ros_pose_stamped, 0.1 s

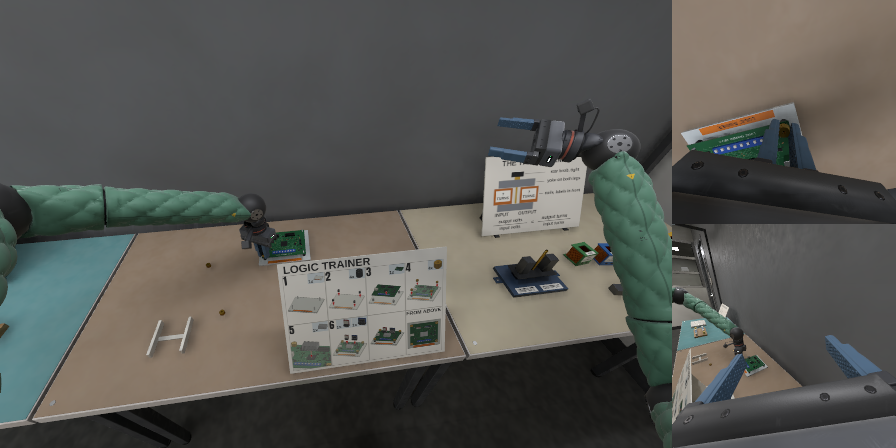R 793 -369 477, 46 89 -7, 87 -43 23, 110. L 775 284 40, 0 0 -100, 32 95 0, 15. Base. Camera 148 2 766, 74 3 -68, 4 -100 0
right_pose: {position: {x: 0.7931, y: -0.3692, z: 0.4769}, orientation: {x: -0.576, y: -0.451, z: -0.620, w: 0.283}}
right_gripper: {position: 0.1100}
left_pose: {position: {x: 0.7750, y: 0.2837, z: 0.0403}, orientation: {x: -0.160, y: -0.987, z: 0.001, w: 0.002}}
left_gripper: {position: 0.0147}
base: {forward: 0.0000, left: 0.0000, turn_left: 0.000}

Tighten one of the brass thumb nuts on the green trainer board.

right_pose: {position: {x: 0.7931, y: -0.3693, z: 0.4768}, orientation: {x: -0.576, y: -0.451, z: -0.621, w: 0.283}}
left_pose: {position: {x: 0.7751, y: 0.2830, z: 0.0410}, orientation: {x: -0.164, y: -0.986, z: 0.001, w: 0.003}}
left_gripper: {position: 0.0297}
